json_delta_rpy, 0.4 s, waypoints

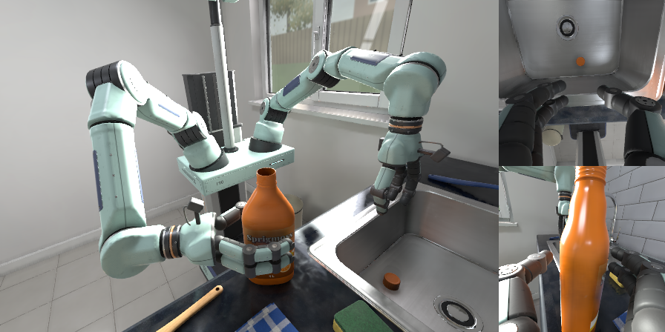R 674 -292 1030, 46 89 0, 89 -46 0, 102, tips 0 -63 177, 15 61 178, -15 61 178. L 747 23 996, 4 0 -100, 0 -100 0, 53, tips 0 38 176, 15 -37 178, -15 -36 178. Camera 947 -510 1328, -77 49 -42, 56 82 -7

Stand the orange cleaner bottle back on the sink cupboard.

{"right": {"position": {"x": -45.0, "y": -88.3, "z": -0.6}, "rotation": {"roll": 0.1, "pitch": -0.1, "yaw": 0.1}, "thumb": {"thumb_x": 0.0, "thumb_y": -0.1, "thumb_z": 0.1}, "index": {"index_x": 0.0, "index_y": 0.4, "index_z": 0.0}, "middle": {"middle_x": 0.0, "middle_y": 0.7, "middle_z": -0.1}}, "left": {"position": {"x": -0.2, "y": 0.1, "z": 0.2}, "thumb": {"thumb_x": 0.0, "thumb_y": 0.3, "thumb_z": 0.0}, "index": {"index_x": 0.0, "index_y": -0.6, "index_z": 0.0}, "middle": {"middle_x": 0.0, "middle_y": -0.1, "middle_z": -0.1}}}
